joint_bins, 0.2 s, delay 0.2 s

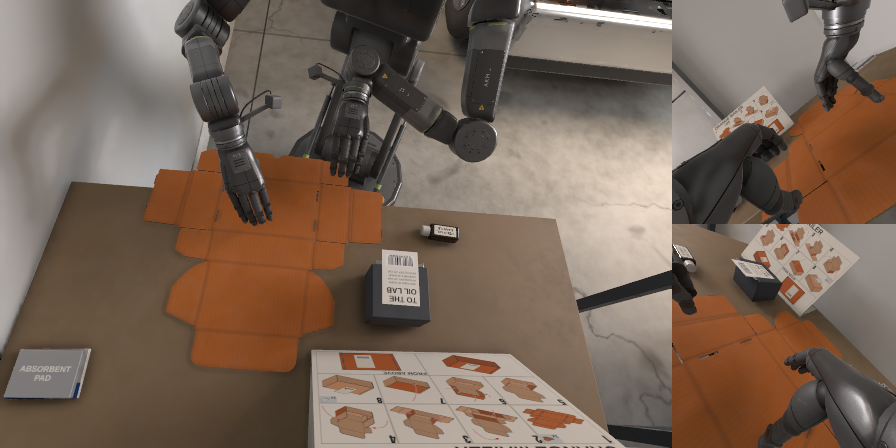R joints 54 25 -47 87 57 -70 0, 552 -65 860, -5 7 -100, 72 69 1, 96, tips 15 -12 123, 21 105 124, 4 107 125, -13 107 122, -28 104 102. L joints 45 22 -83 127 -26 -114 82, 409 63 877, 50 13 -85, -83 -21 -52, 61, tips 15 -10 124, 21 -85 125, 4 -86 125, -13 -87 122, -28 -89 109. Torso joints 276. Base. Camera 873 177 1570, -42 -8 -90, -39 92 10

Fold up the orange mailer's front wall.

124 127 127 124 127 134 124 255 128 128 128 128 128 128 128 128 128 128 128 128 128 128 128 113 119 114 113 82 135 127 170 128 128 128 128 128 128 128 128 128 128 128 128 128 128 128 128 128 128 128
